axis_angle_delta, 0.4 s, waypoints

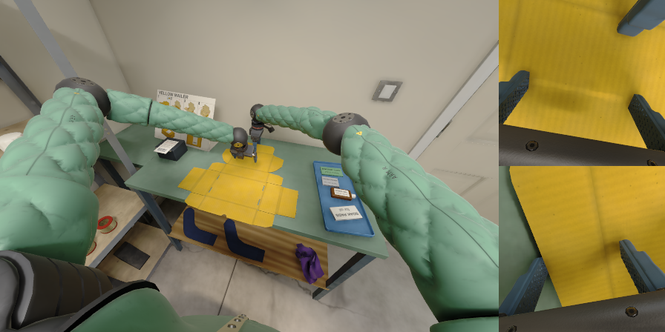R 946 231 863, -4 0 -100, -100 0 4, 80. L 823 264 858, 42 0 -91, -1 -100 0, 110. Base. Head 17 41. Camera 144 30 1443, 71 22 -67, 29 -96 0

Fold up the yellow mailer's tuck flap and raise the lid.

right position: -1.6 0.2 2.7; rotation: 0.12 0.99 0.02 0.6; gripper: 7.6
left position: 0.2 0.1 -1.2; rotation: 0.32 0.48 0.81 0.3; gripper: 11.0
base: 0.0 0.0 0.0
